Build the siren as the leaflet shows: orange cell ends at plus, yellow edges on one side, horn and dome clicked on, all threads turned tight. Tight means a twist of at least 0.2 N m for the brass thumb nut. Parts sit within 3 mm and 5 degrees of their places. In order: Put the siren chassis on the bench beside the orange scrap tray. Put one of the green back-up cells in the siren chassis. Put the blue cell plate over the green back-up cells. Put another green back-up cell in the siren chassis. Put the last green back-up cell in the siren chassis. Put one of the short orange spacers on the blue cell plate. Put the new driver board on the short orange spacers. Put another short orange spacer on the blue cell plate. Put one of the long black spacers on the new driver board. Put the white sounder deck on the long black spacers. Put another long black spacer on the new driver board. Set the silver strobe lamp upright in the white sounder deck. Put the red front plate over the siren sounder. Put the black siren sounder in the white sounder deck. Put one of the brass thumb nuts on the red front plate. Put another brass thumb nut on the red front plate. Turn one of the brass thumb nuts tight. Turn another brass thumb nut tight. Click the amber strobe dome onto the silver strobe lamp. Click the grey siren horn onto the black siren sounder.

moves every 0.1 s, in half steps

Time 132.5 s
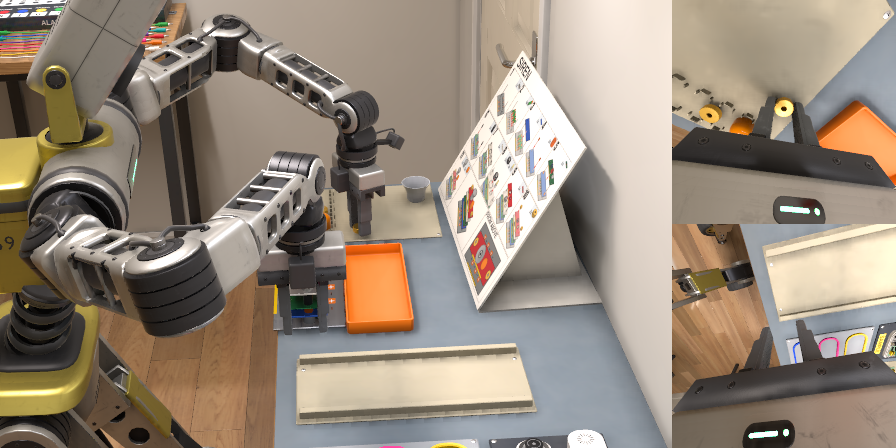C528 R482703551500600500600500507034e455644484 L501731671500600500543500410025e446658713

L495474479
L489448456e510472490
L481434429e518460481
L474434407
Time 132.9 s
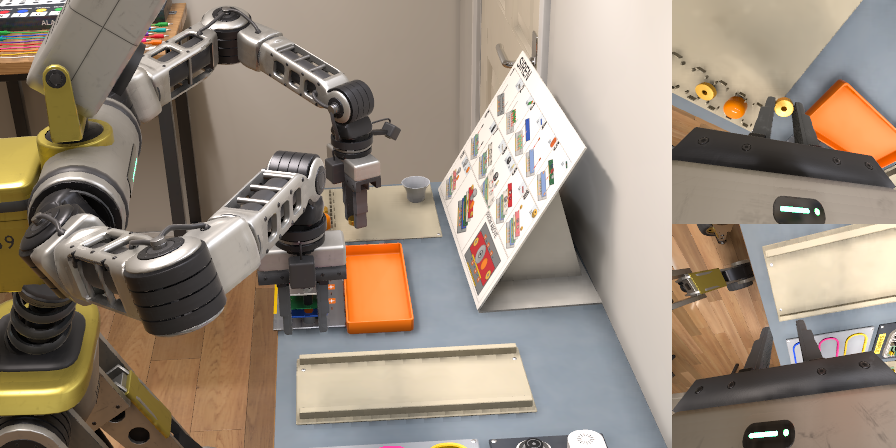C528 R482702551500600500600500507034e455644484 L499722662500600500543500410025e447653711

L472438396
L471438393
L470446392
L467458388e547464435
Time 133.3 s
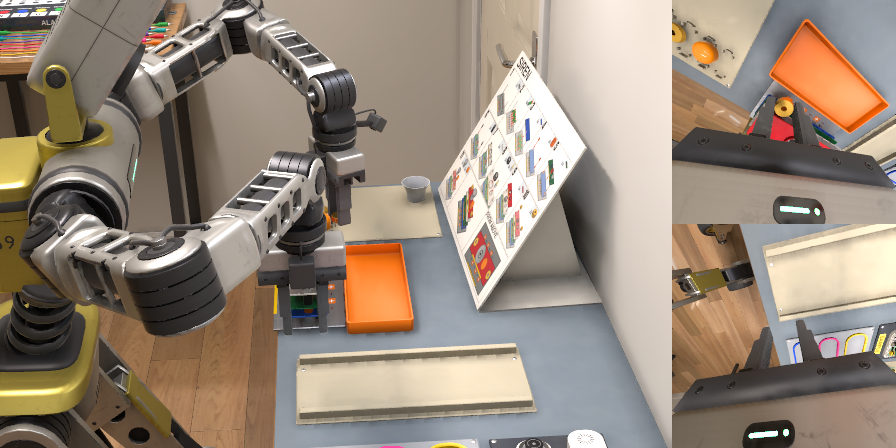C528 R482703551500600500600500507034e455644484 L492709640500600500543500410025e456646701

L468466384e546462425
L468470384
L470472388
L472474396
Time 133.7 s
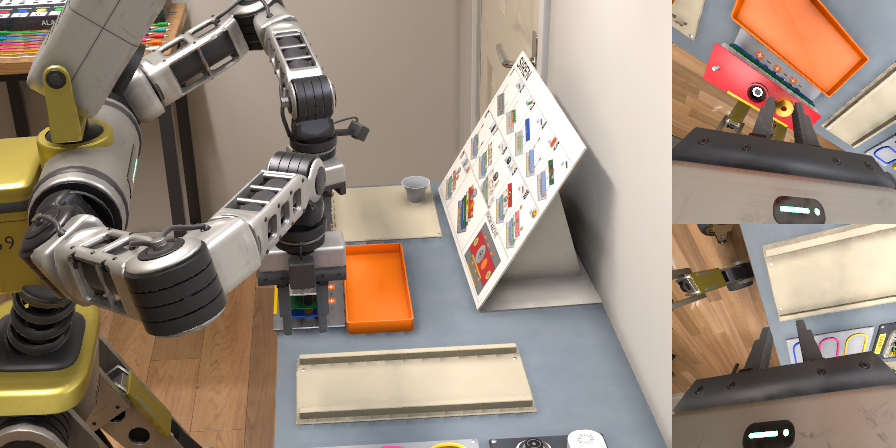C528 R482703551500600500600500507034e455644484 L485702615500600500543500410025e465639684

L476480418
L483486443
L491492467
L497498483
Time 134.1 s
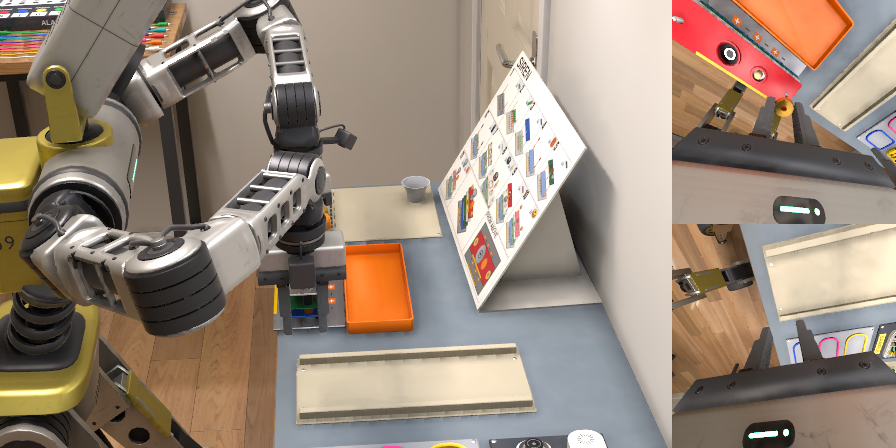C528 R482702551500600500600500507034e455644484 L481699602500600500543500410025e469636672

L500506493
L499512497
L500510500
L500506500
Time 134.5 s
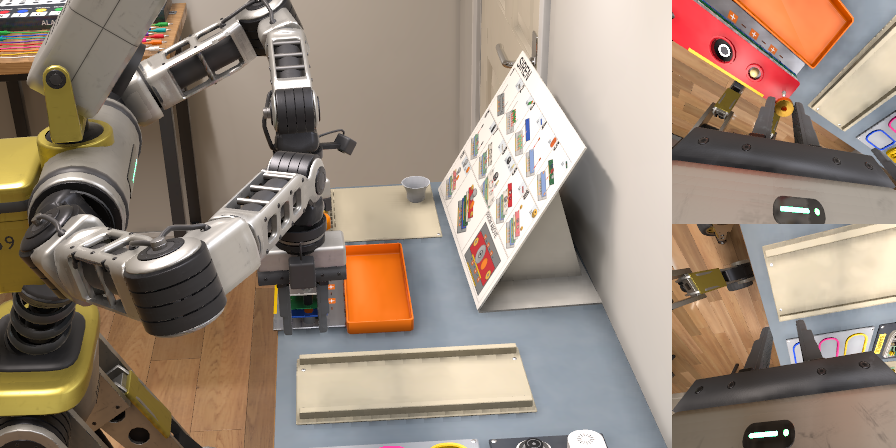C528 R482703551500600500600500507034e455644484 L481701601500600500543500410025e469637672

hold
hold
hold
L499510502502500501500
L499522502e502502497
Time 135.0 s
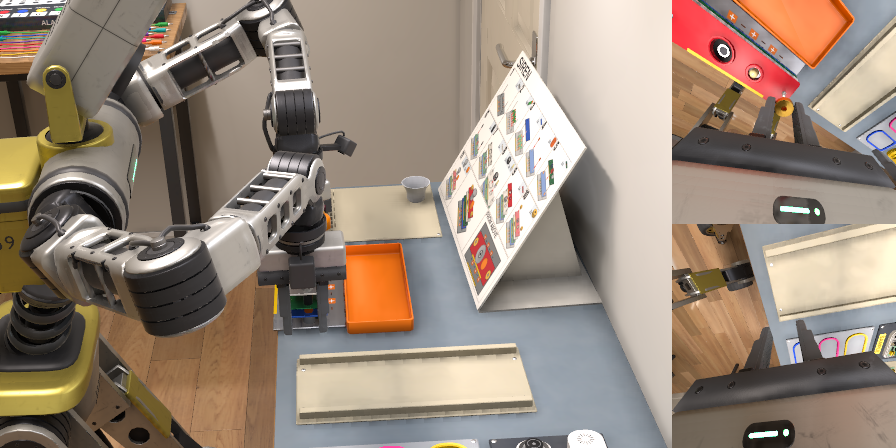C528 R482702551500600500600500507034e455644484 L481702601500600500543500410025e469638671

L500530500
L500530500
L500528500
L500524500
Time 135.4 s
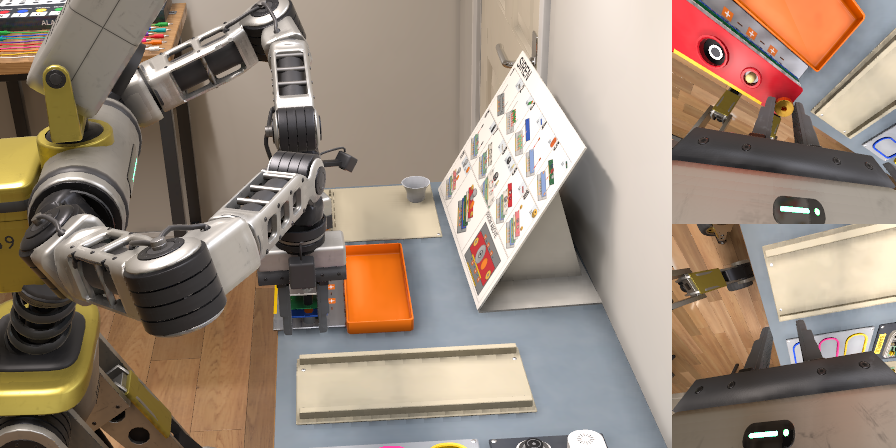C528 R482703551500600500600500507034e455644484 L481708601500600500543501410025e470640671

L500514500
L500508500
hold
hold
L500504500502500501510
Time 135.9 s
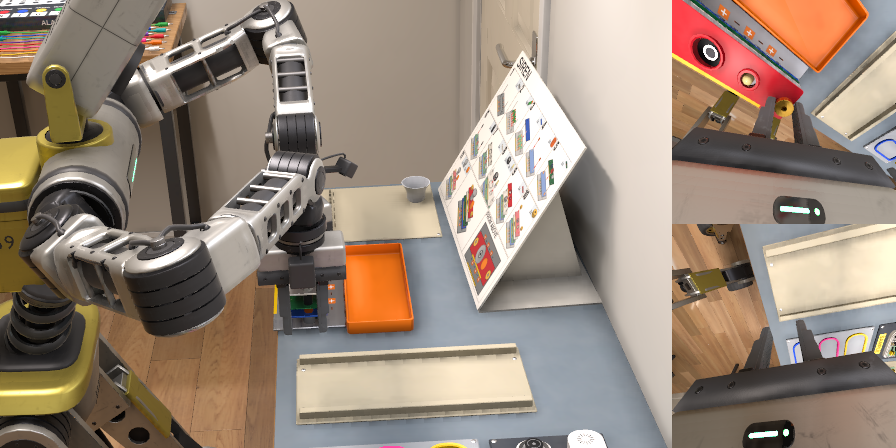C528 R482702551500600500600500507034e455644484 L481710601500600500543500410025e471640671

L499504502502500501509
hold
hold
L500484500
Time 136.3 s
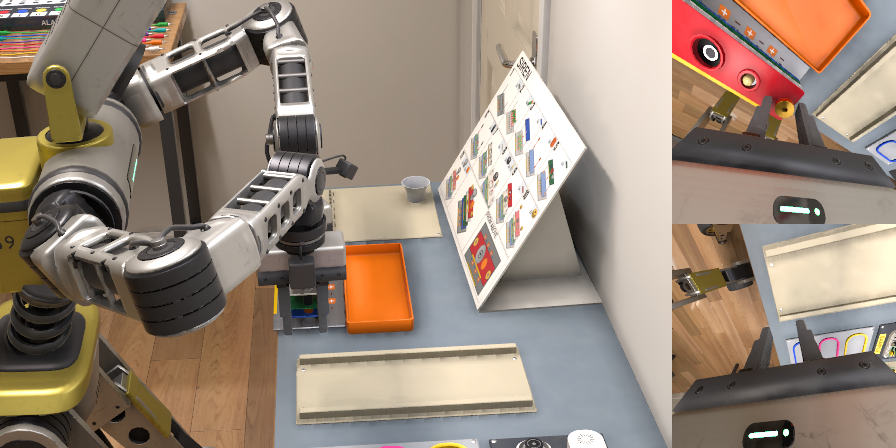C528 R482703551500600500600500507034e455644484 L480711601499600501543501410034e471641670

L503460499
L503454524498480499500
L501470566498442499500
L502492600500412500500e455482588
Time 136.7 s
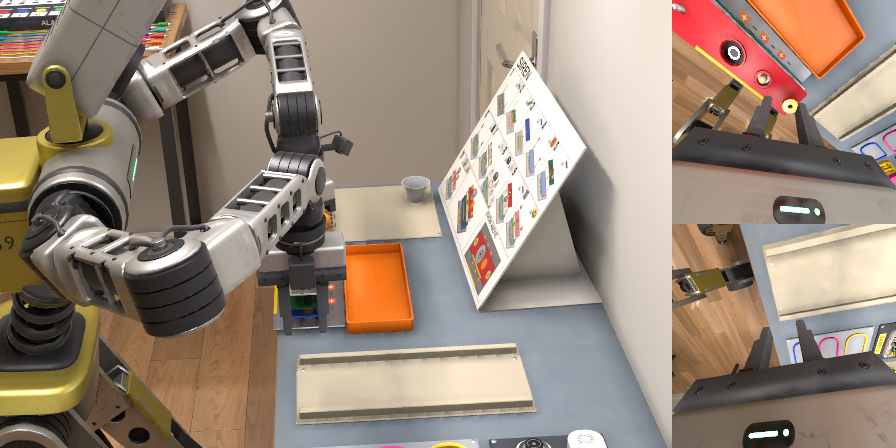C528 R482703551500600500600500507034e455644484 L481703607500600500559500419034e467637677

L501506612500402500500e445484591
R499500519 L499510611500400500497
R497500551 L500512609500400500500
R497500583 L504512612502400501500
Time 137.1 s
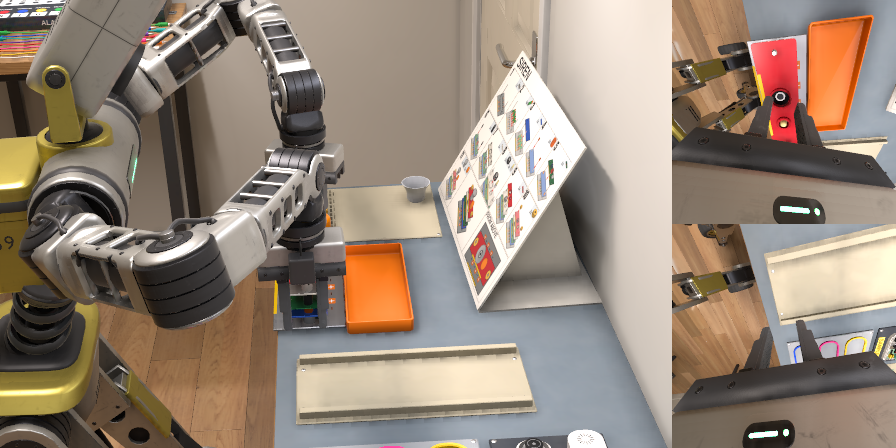C528 R482703555500600500600500507034e459643488 L481705631500600499598500479031e455636697

R497500604 L504510612502402501500
R494500615e564466602 L502514610500402500500e428516567
R495498618 L502524610500402500500
R495498613 L502534610502402501500
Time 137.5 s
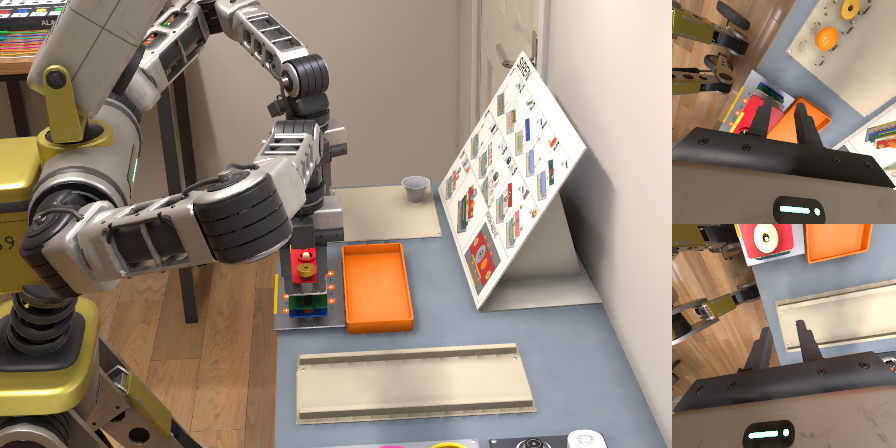C528 R481702579500600499600500507034e473636509 L482708655500600499587501550031e440640712

R495500606 L502540610502400501500
R495500589 L502544608503402499500
R495498564 L501544605503406499500
R497500539 L500536589500420500500e454546524
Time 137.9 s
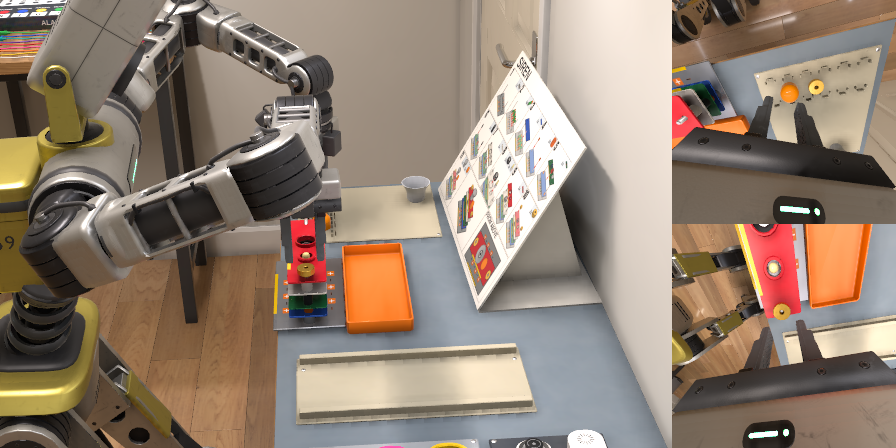C528 R481702598500600499600500507034e479635527 L483717678500600499532501595031e427649721

R500500522 L501526566500440500500e466544518
R500500510 L501518544502462501500
R501500503 L500510524503478499500
L500504510501490498500
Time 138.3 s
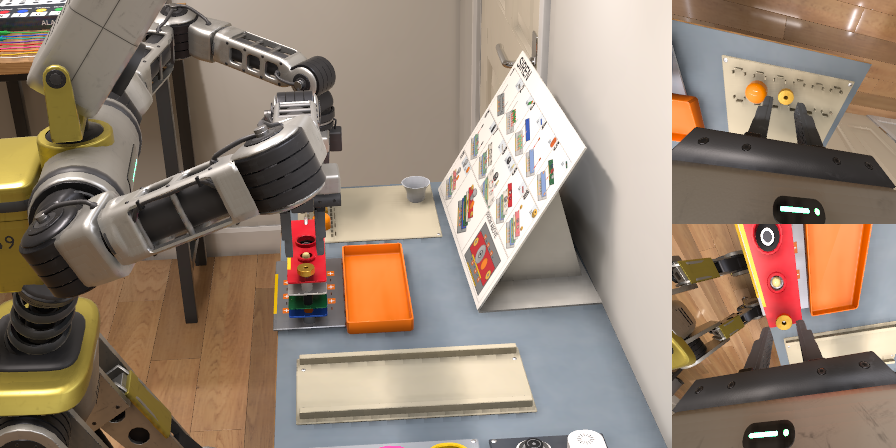C528 R481702601500600500600500507034e480635530 L483722688500600500500500600031e422656724

hold
L502500501500500500500
hold
hold
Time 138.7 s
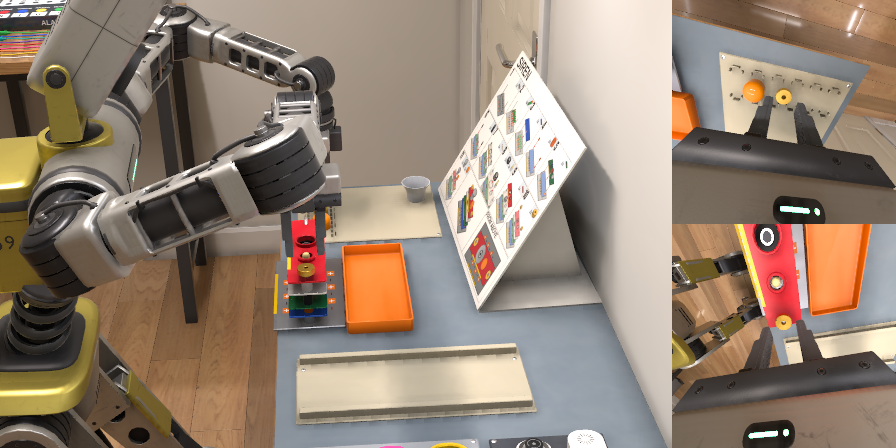C528 R481702601500600500600500507034e480635530 L483722689500600500498500600031e421656724

hold
R500522500 L500524500
R498540499e505510503 L501546498
R498538499 L501546498
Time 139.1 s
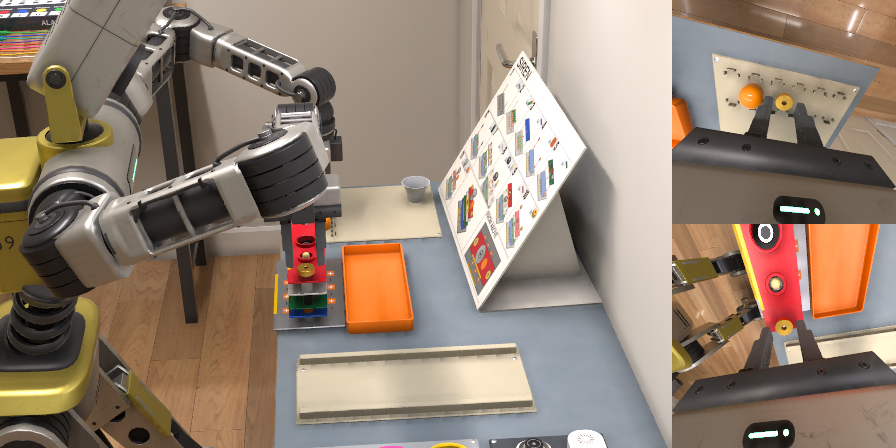C528 R481708601500600500600500507034e480636530 L484728689500600500498500600031e422657724

R500524500 L500530500
R500514500 L500516500
R500506500501500498484 L500508500500498500487
R500502500 L500502500
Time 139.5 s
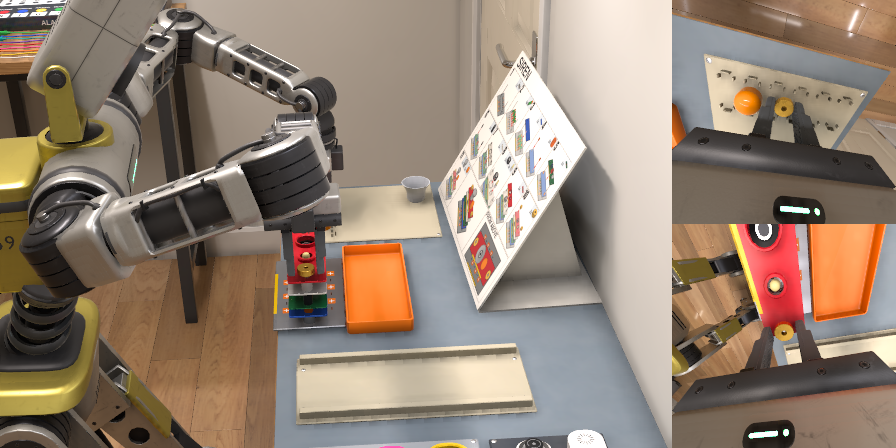C528 R481710601500600500600500507025e481637531 L484731689500600500498500600025e423658724

R500500500500500500500 L500500500500500500500
hold
L500496500500500500492
R500500500500500500492 L500470500
L499442494500494500500
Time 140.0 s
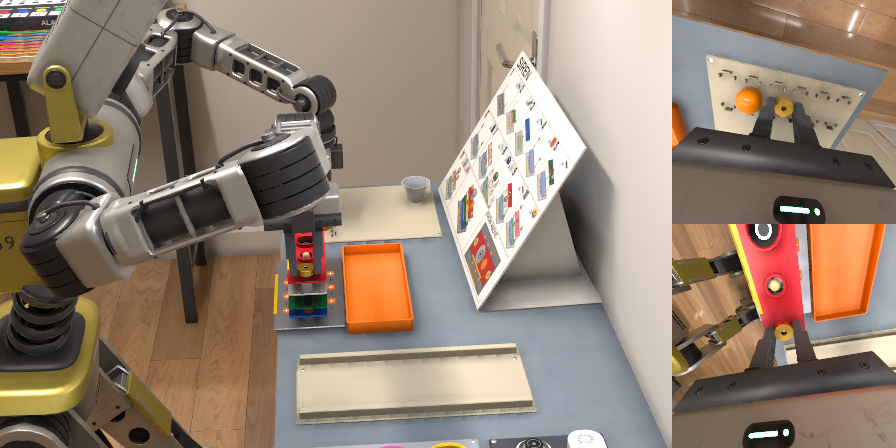C528 R481710601500600500600500507025e481637531 L484729689500600500498500600025e423657724

L497436462500460500500e509474494
L494442423500424500500
L492446405500404500500
L493446403499400502500
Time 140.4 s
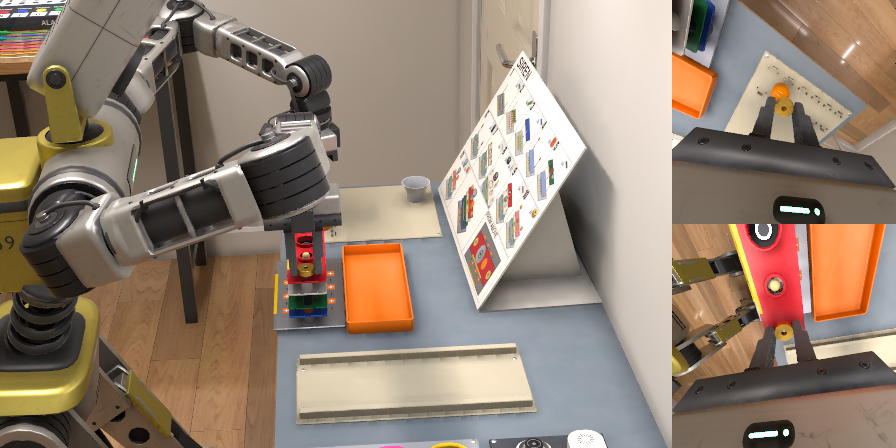C528 R481710601500600500600500507025e481637531 L482716676501600500453500588025e427651721

L493448403499400502500e554452467
L492448405499400502500e553446461
L493450408500402500500e549444456
L495454415500410500500
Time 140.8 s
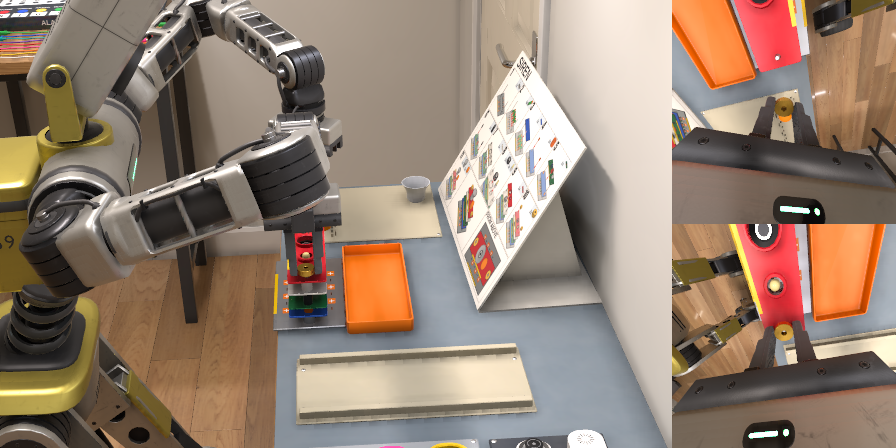C528 R481710601500600500600500507025e481637531 L480705655500600500406500535025e439640713

L496464432500428500500
L496478453497448501500
L498490472497468501500
L500496486500484500500
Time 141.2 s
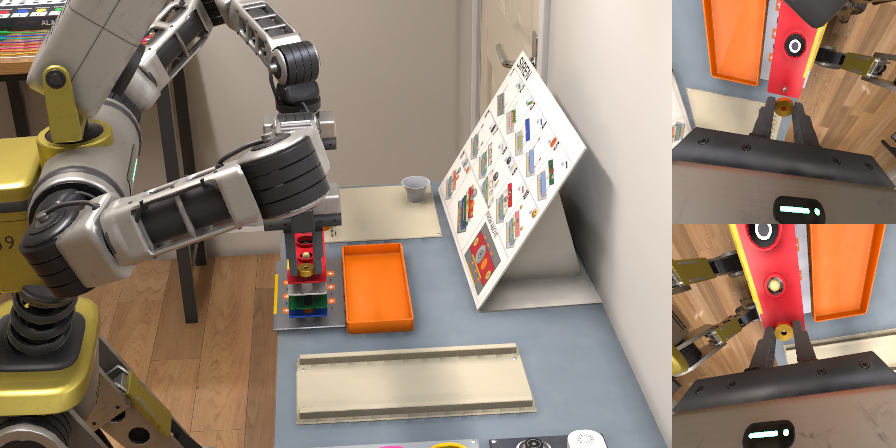C528 R481710601500600500600500507025e481637531 L479699644500600500400500496025e444634706

L502504494500494500500
L501510498
L500512500
hold
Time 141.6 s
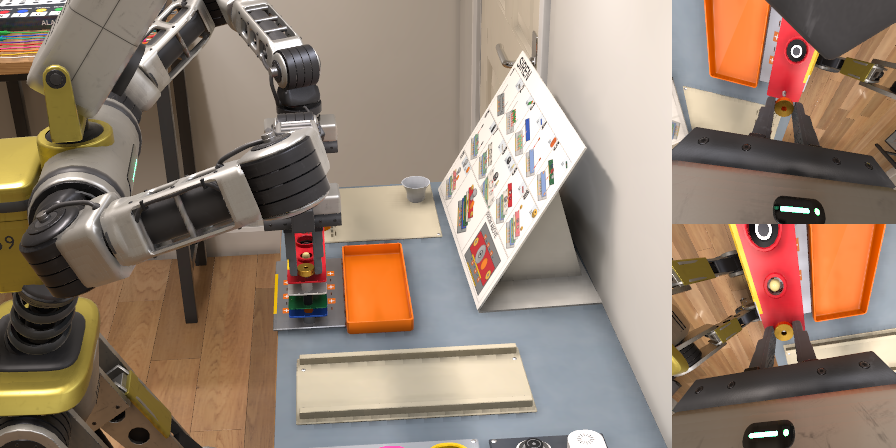C528 R481710601500600500600500507025e481637531 L480701643500600500400500493025e445634706

L499504502
hold
L500500500
hold
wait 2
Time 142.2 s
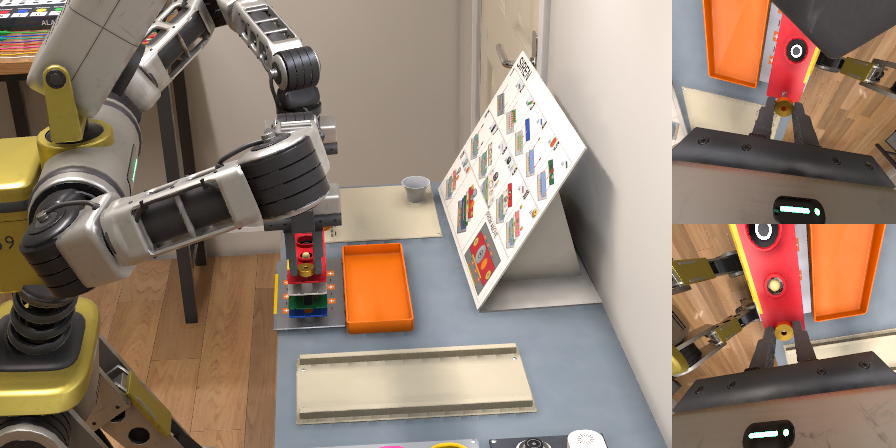C528 R481710601500600500600500507025e481637531 L479701643500600500400500493025e445634706

L500510500
L499522497
L499530497
L500530500
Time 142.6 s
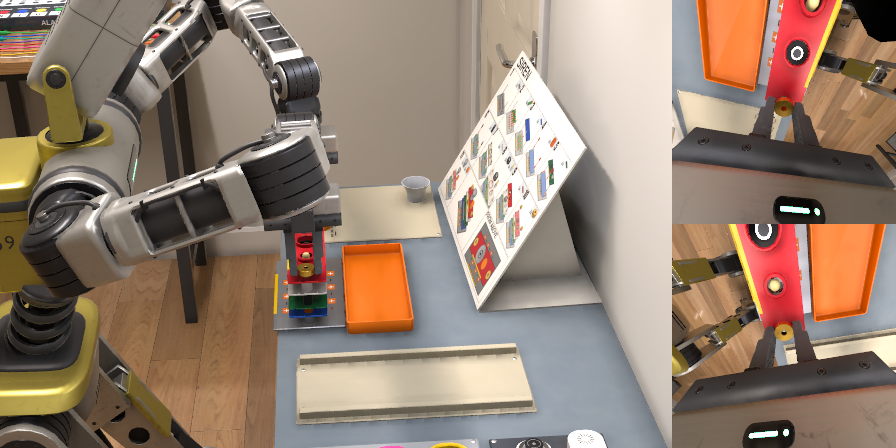C528 R481710601500600500600500507025e481637531 L480706643500600500400500493025e446636705

L499528502
L500524500
L500514500
L500506500
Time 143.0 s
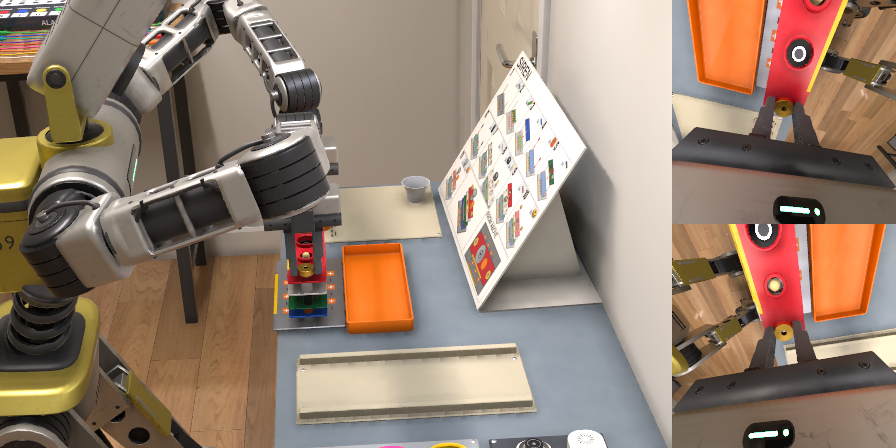C528 R481710601500600500600500507025e481637531 L479710643500600500400500493025e448638706

L500502500
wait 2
R500500500500550500500 L500502500500548500500e500500500
R500500500500598500500 L500502500500598500500
R500500500500620500500 L500502500500620500500
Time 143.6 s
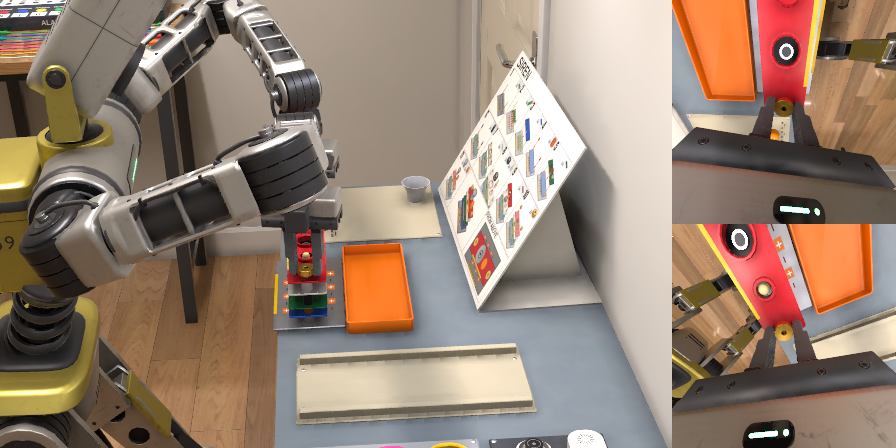C528 R481710601500600500596500473025e480635531 L479710643500600500404500527025e448638706

R500500500500622500500 L500502500498622499500
R500500500500622500500e486468510 L500502500498624499500e501512506
R500500500500622500500 L500502500500624500500
R500502500500622500500 L500502500500622500500
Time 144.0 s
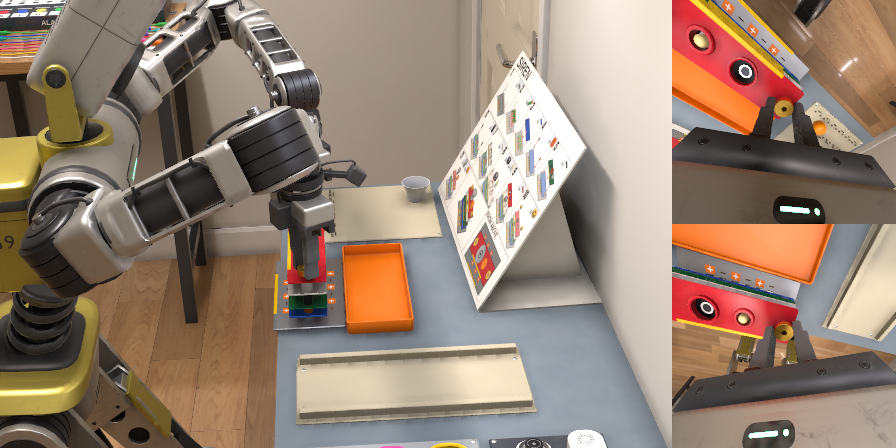C528 R481710601500600500539500408025e477629533 L479710643500600500461500592025e448641707

R500502500500622500500 L500502500500622500500
R500502500500622500500e480466515 L500502500500622500500e501510503
R500502500500622500500 L500502500500622500500
R500502500500620500500 L500502500500622500500
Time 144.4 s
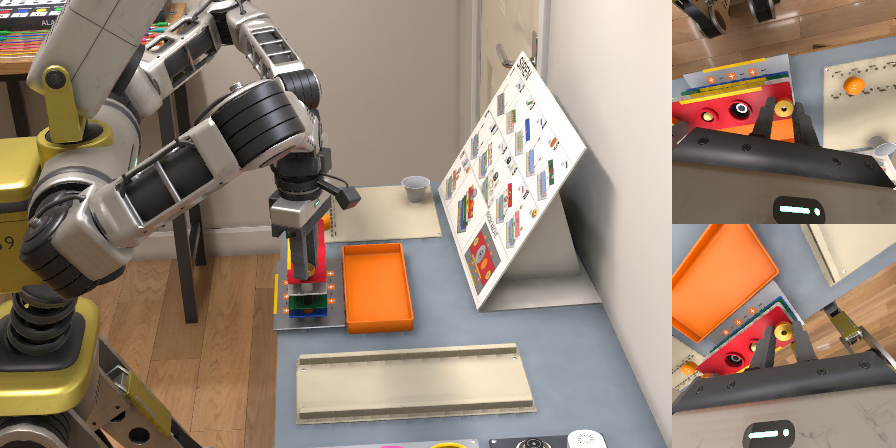C528 R481710601500600500453500412025e474623537 L479710643500600500547500588025e448644707

R500502500500612500500 L500502500500614500500e502508501
R500502500500572500500 L500502500500574500500
R500502500500528500500
hold
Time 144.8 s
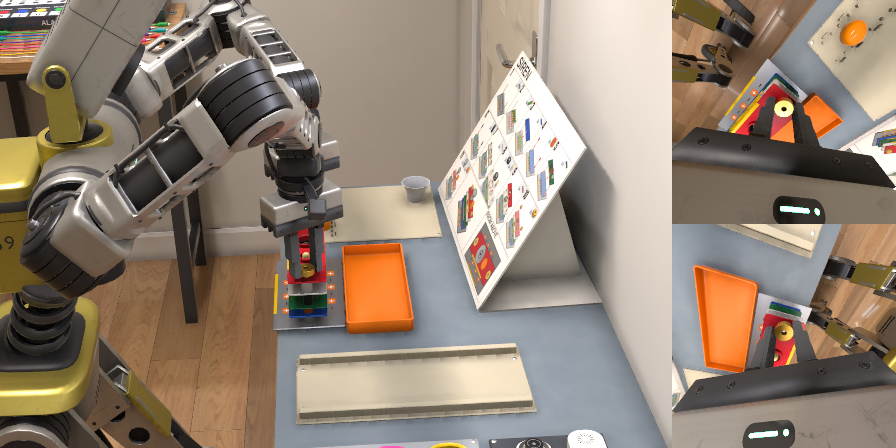C528 R481710601500600500414500449025e471618539 L479710643500600500586500551025e449645708

hold
R500502500500452500510 L498502499500454500510
R500500500500406500507 L498502499500408500507
R500500500500386500500 L500502500500386500500
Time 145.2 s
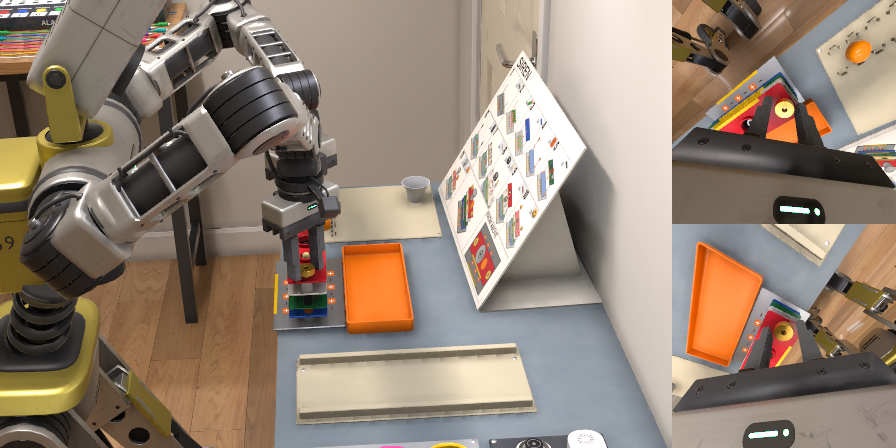C528 R480710601500600500435500424032e473621538 L479710643500600500566500575032e449645708

R500500500500386500500 L500498500500384500500e498484496
R500500500500388500500 L500498500500386500500
R501500498500388500500e515526486 L501500498500386500500
R500500500500386500500 L502500501500386500500
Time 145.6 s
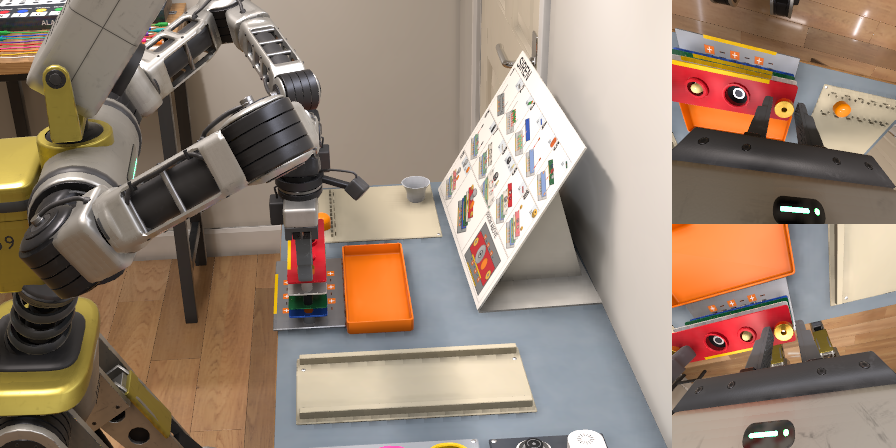C528 R481710601500600500512500401032e477628534 L479710643500600500488500599032e448642707

R500500500500386500500 L502500501500386500500
R500500500500386500500 L500500500500388500500e498486496
R500500500500386500500 L500500500500388500500
R500500500500388500500e510522490 L498500499500386500500
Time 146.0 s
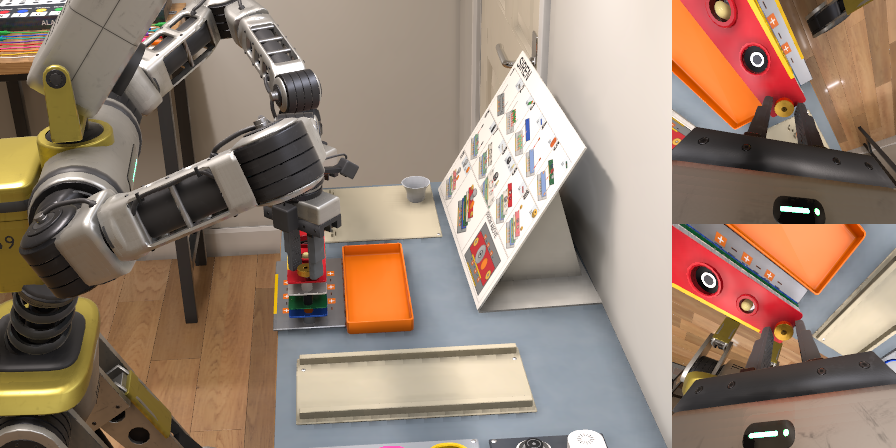C528 R480710601500600500582500443032e480634532 L479710643500600500419500558032e448640706

R500500500500402500486 L500500500500402500486
R500500500500482500500 L500500500500482500500
R500500500500570500500e492482504 L499500502500568500500e502504501
R500500500500614500500 L500500500500614500500
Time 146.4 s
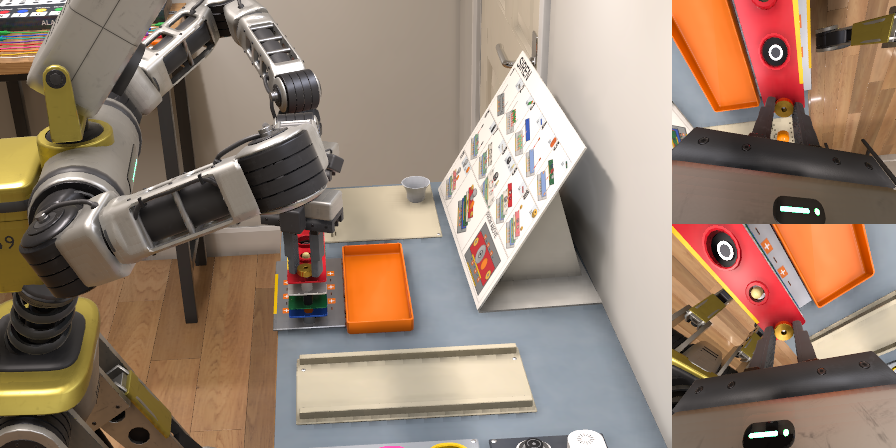C528 R480710601500600500590500456026e480635532 L479710643500600500410500544025e448639706

R500500500500622500500 L500500500500622500492
R500500500500622500492 L500500500500622500500
R500500500500622500500e484468513 L500500500500622500500e501510503
R500500500500622500500 L500500500500622500500
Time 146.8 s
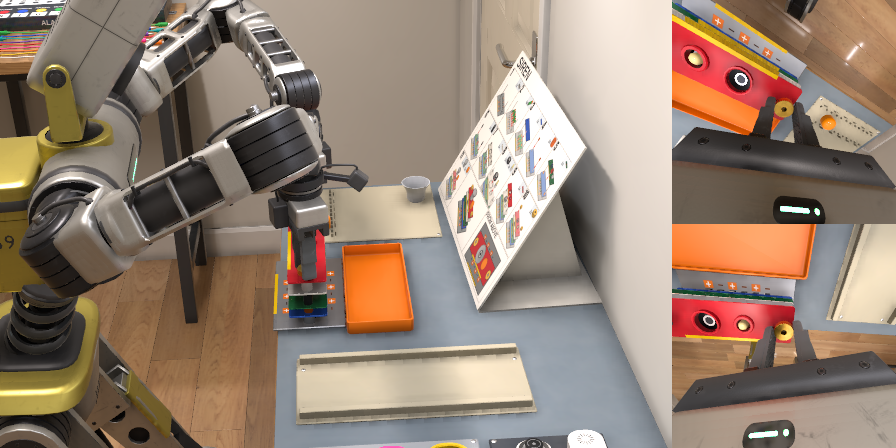C528 R480710601500600500522500402025e477629534 L479710643500600500478500598025e448642707

R500502500500622500500 L500500500500622500500
R500502500500622500500 L500500500500622500500e502508501
R500502500500622500500 L500500500500622500500
R501502498500622500500e475462522 L500500500500622500500
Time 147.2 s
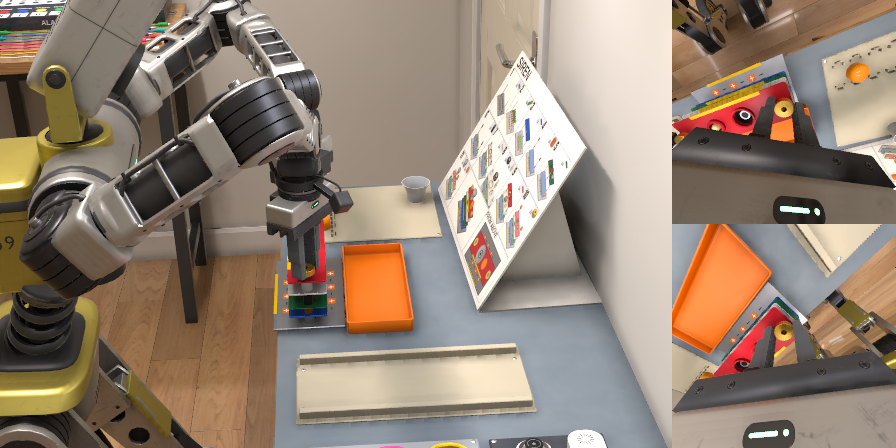C528 R480710601500600500438500422025e473622537 L479710643500600500562500578025e449645708

R501502498500612500500 L500500500500614500500
R501502498500572500500 L500500500500572500500
L498500499500528500500
hold
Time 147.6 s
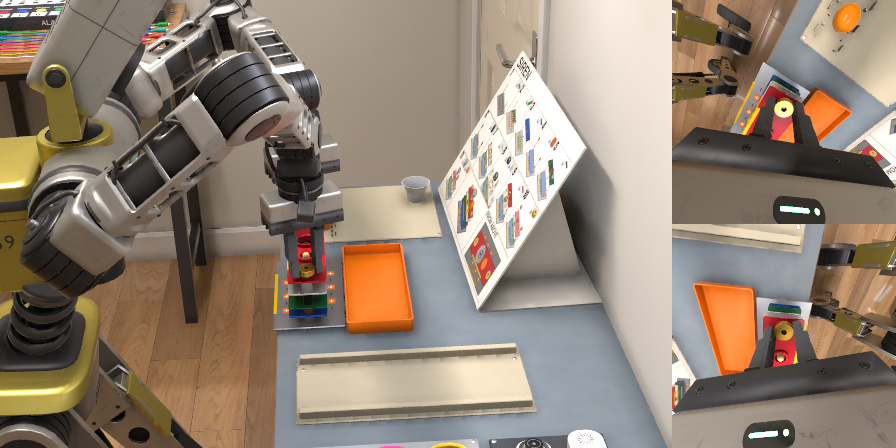C528 R480710601500600500406500465025e470617540 L479710643500600500594500535025e449646708

hold
R501502498500450500510 L498500499500450500510
R501500498500400500506 L498500499500400500507e498486496
R500500500500378500500 L501500498500378500500
